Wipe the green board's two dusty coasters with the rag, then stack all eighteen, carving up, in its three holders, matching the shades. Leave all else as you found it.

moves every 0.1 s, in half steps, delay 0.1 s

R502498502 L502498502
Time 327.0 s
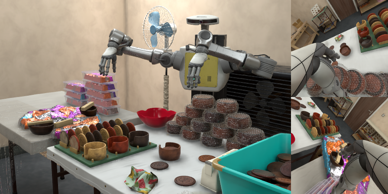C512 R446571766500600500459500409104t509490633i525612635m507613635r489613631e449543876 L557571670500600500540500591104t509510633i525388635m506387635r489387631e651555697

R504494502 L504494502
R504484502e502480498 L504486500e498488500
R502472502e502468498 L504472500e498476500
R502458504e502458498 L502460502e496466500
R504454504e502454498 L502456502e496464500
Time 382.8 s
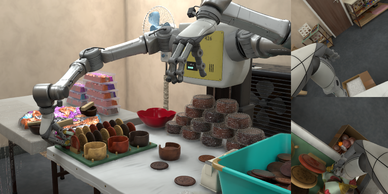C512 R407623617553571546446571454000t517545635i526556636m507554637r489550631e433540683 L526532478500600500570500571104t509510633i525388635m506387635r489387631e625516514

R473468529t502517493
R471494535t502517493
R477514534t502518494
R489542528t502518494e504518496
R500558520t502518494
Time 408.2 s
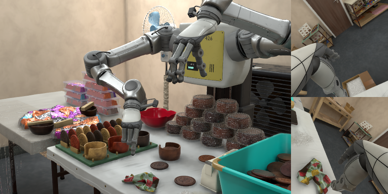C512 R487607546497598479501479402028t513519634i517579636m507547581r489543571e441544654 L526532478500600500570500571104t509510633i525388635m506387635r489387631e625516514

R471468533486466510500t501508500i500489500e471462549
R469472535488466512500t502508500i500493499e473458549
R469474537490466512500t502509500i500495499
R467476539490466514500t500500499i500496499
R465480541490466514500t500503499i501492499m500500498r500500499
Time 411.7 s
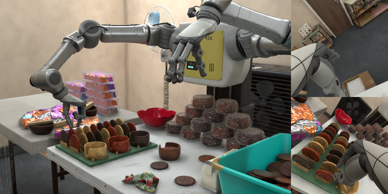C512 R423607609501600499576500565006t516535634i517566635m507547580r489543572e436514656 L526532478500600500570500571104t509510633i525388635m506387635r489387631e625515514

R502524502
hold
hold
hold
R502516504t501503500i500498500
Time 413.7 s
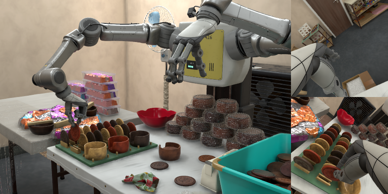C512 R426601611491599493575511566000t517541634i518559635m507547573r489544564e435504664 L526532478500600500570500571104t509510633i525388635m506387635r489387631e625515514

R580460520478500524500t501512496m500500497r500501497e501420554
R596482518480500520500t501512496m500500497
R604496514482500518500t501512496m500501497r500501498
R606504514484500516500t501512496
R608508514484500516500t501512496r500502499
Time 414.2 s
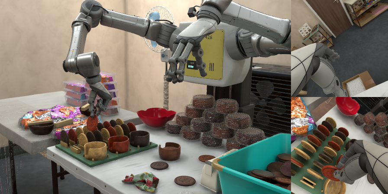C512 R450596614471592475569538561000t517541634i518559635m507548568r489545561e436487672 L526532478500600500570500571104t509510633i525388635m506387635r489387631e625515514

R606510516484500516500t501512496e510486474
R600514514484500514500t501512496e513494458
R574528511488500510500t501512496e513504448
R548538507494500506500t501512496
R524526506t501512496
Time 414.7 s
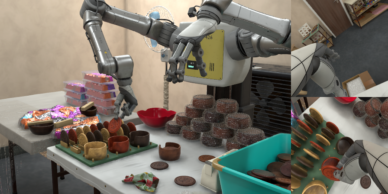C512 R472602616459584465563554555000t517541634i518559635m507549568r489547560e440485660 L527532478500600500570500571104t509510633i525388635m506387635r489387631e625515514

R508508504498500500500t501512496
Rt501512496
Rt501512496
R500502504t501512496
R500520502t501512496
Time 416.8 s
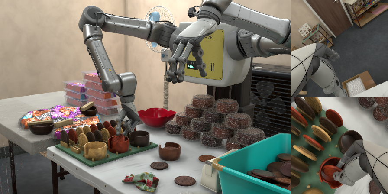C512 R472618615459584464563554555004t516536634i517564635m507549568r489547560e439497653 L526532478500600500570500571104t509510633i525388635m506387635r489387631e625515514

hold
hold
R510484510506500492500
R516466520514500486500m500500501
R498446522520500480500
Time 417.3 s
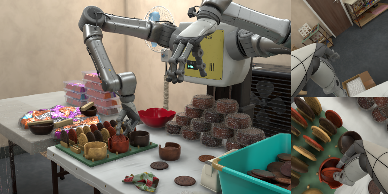C512 R473616617462586467565550557004t516536634i517564635m507549568r489547560e438496656 L526532478500600500570500571104t509510633i525388635m506387635r489387631e625515514

R472438519522500476500i500501500m500500502r500499503
R436456515518500476500t500499500i500501500m500501504r500497506
R408484514514500482500i500502500m500499507r500497507
R392496514514502486500t500499500m500499504r500498507
R390500514512500488500m500498505e490524526
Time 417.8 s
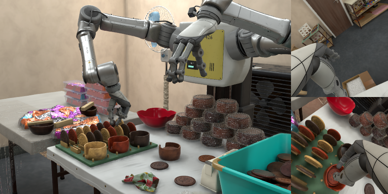C512 R459606621480596482572527563006t516535634i517566635m507548574r489544567e433498674 L526532478500600500570500571104t509510633i525388635m506387635r489387631e625515514

R392502512510500488500m500499504r500500503e494522510
R392500512510500490500
R392500514512500490500m499500502r500500501
R392502512512500490500m499501502
R392502512512500490500
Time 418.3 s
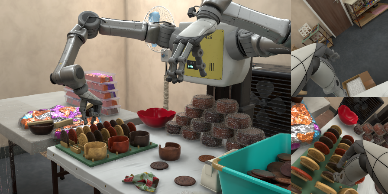C512 R431606625492599493575511565005t516535634i517567635m507547579r489543571e432505675 L526532478500600500570500571104t509510633i525388635m506387635r489387631e625515514

R396504512510500492500
R418514510508500494500
R442522507506500496500
R470516505
hold
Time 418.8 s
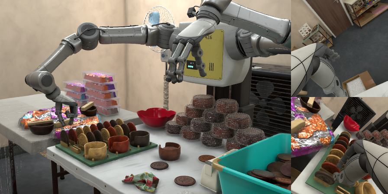C512 R409610627501600500576499565006t516535634i517567635m506547580r489543571e433517667 L526532478500600500570500571104t509510633i525388635m506387635r489387631e625515514

hold
hold
R502516502i500499500
R502534502t500503500i500496500
R502536502
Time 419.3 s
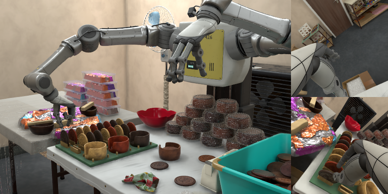C512 R409613627500600500576500565005t516535634i517566635m506547580r489543571e433520666 L526532478500600500570500571104t509510633i525388635m506387635r489387631e625515514

R502528502i500495500
R502514502t500503500i500495500
Ri500495500
Rt501503501i501495500
Rt500502500i501496499
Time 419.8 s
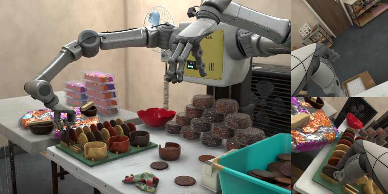C512 R409618627500600500576500565000t517539634i517560636m506547580r489543571e433523665 L526532478500600500570500571104t509510633i525388635m506387635r489387631e625515514

Rt501508497i502492496m500500497r500500498
Rt501513494i502487494r500500497
Rt501514495m501500497r500500497
R504498502t501513495i502487495m501500497r500500497
Rt501513496m500500497r500500497
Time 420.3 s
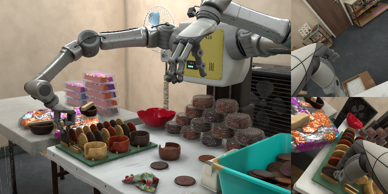C512 R409618627500600500576500565000t517540634i518558635m507548577r489543568e433523665 L526532478500600500570500571104t509510633i525388635m506387635r489387631e625515514

R502498502t501513496m500500497r500500497
Rt501513496m500500497r500501497
Rt501513496m500500497r500501497
R502492502t501513496m500500497r500501497
R502482502t501513496m500500497r500501497
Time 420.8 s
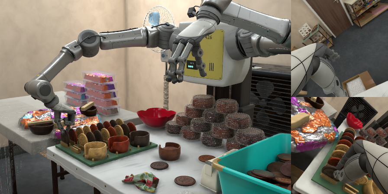C512 R409618627500600500576500565000t517540634i518558635m507548572r489544563e433523665 L526532478500600500570500571104t509510633i525388635m506387635r489387631e625515514

R502464502t501513495m500500497
R502446502t501513495m500501497r500501499
R508430508496500506500t501513495r500502499
R522420516486500516500t501513496e493404560
R546426519480500522500t501513496
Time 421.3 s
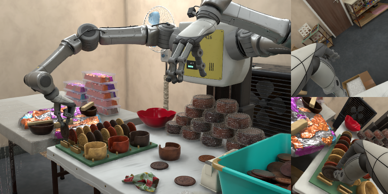C512 R410605628496600497575505566000t517540634i518558635m507549568r489547560e432507674 L526532478500600500570500571104t509510633i525388635m506387635r489387631e625515514

R578446519482500520500
R598472516484500516500
R606490512488500512500
R608500512490500508500
R608502512490500508500
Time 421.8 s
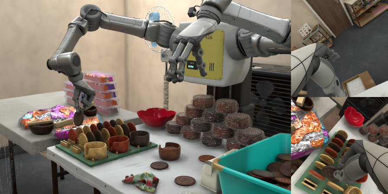C512 R432596631478596482572528564000t517540634i518558635m507549568r489547560e433491689 L526532478500600500570500571104t509510633i525388635m506387635r489387631e625515514

R610504512490502508500
R612504512490500508500e506482484
R610504512492500508500
R610502512492500508500
R608504512490500508500
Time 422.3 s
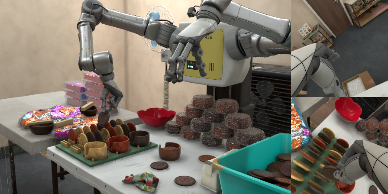C512 R460597633469591474569541560000t517540634i518558635m507549568r489547560e435486685 L526532478500600500570500571104t509510633i525388635m506387635r489387631e625515514

R610506512490500508500
R608506512492500508500
R606506512492500508500
R590516510492500508500e530512385
R566532509494500504500e524534404
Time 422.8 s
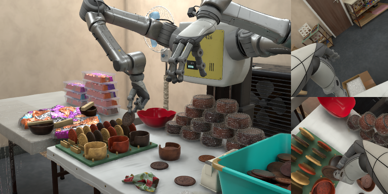C512 R488599635460585466564552556000t517540634i518558635m507549568r489547560e441485658 L526532478500600500570500571104t509510633i525388635m506387635r489387631e625515514

R538534507
R514518506498500500500
hold
hold
hold
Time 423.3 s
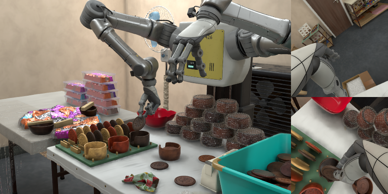C512 R495604636459584464563555555000t517540634i518558635m507549568r489547560e442491651 L526532478500600500570500571104t509510633i525388635m506387635r489387631e625515514

R500520500
R498540500
R496550502e498544484
R496552502
R498542500500500500500
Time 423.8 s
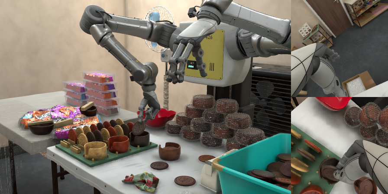C512 R495612635459584464563555555000t517540634i518558635m507549568r489547560e441500648 L526532478500600500570500571104t509510633i525388635m506387635r489387631e625515514

R498530500t501510497i501491497
R500516502t500503499i500497499
Rt500499500i501500500
Ri500501500
Rt500499500
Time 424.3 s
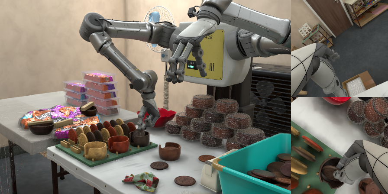C512 R494618635459584464563554555000t517539634i518560635m507549568r489547560e441504647 L526532478500600500570500571104t509510633i525388635m506387635r489387631e625515514

R500500502i500501500
Rt500497500i500503500
Rt499497499i499504499
hold
Rt500499500i500501500
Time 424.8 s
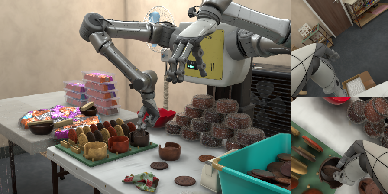C512 R494618635459584464563554555004t516536634i517563635m507549568r489547560e441504647 L526532478500600500570500571104t509510633i525388635m506387635r489387631e625515514

Rt500501500
hold
Rt500501500
hold
hold
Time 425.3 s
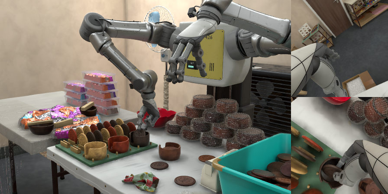C512 R494618635459584464563554555004t516536633i518564635m507549568r489547560e441504647 L526532478500600500570500571104t509510633i525388635m506387635r489387631e625515514

R510482512506500492500
R516464520514500484500
R496446514520500480500
R470438499522500476500i499501500m500500501r500499501
R436456479520502476500t500499500i499502500m500499505r500498505
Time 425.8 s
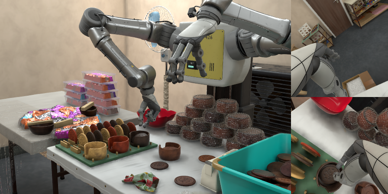C512 R495610637469591474568541561004t516536634i518564635m507549568r489547560e439494657 L527532478500600500570500571104t509510633i525388635m506387635r489387631e625515514

R407484468514502482500t500499501m500499504r500499505
R393498464512500486500t500499501i500501500m500499507r500499506
R393502462510500486500m500500505r500499506
R395502462510500488500m500501504
R395500464510500490500m500500502r500499504
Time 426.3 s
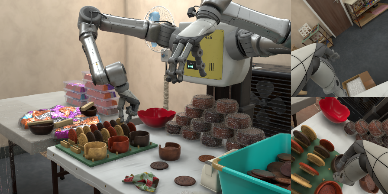C512 R470607629485598487574520564006t516535634i517566635m507547576r489545569e433499674 L526532478500600500570500571104t509510633i525388635m506387635r489387631e625515514

R395500462510500490500m499500502r500499502e500524482
R393502462510500490500m499500502
R395502464510500490500m500500502
R399502466510500490500m500500502
R417512472508500494500
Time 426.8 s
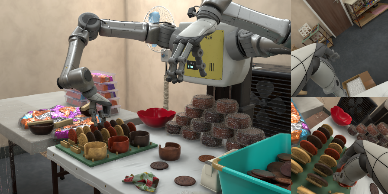C512 R442607619497600497576504565006t516535635i517566635m507548579r489543571e433507667 L526532478500600500570500571104t509510633i525388635m506387635r489387631e625515514

R442522479506500496500
R470516489
R492506498
hold
hold
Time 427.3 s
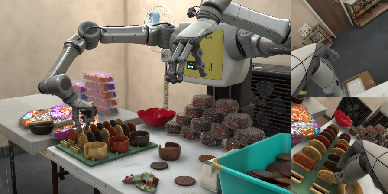C512 R432611615500600501576499565006t516535635i517566635m507548580r489543571e434513662 L526532478500600500570500571104t509510633i525388635m506387635r489387631e625515514

R500514502t501502500i500499500
R500532502t501506500i500496500
R500536502
R500526502t501505500i500495500
R502512504t500500499i500495500
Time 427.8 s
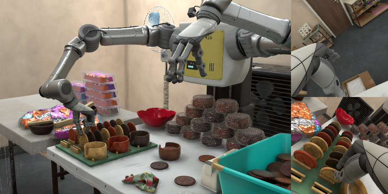C512 R432617615500600501576500565000t517539635i517563635m507548580r489543571e435518661 L526532478500600500570500571104t509510633i525388635m506387635r489387631e625515514

R502504504i501495500
Ri501495500
Rt500505499i500497499
R502496502t501511498i501493497m500499498r500500498
R502486502t502516496i502488495m500500496r500500497
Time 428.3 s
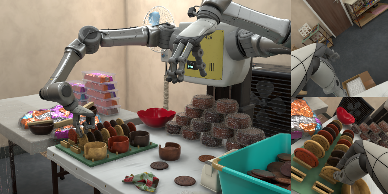C512 R432618615500600501576500565000t517538634i517558636m507548580r489543571e435518661 L526532478500600500570500571104t509510633i525388635m506387635r489387631e625515514

R500474502t501516495i502487495r500500497
R502454502t502516495i503486495m500500497r500500497
R502438504498500502500t502515495m500500497r500500497
R510426506490500510500t501515495m500500497r500500497e497430528
R520426510482500520500t501514495i501485494m500500497r500500497e497414544
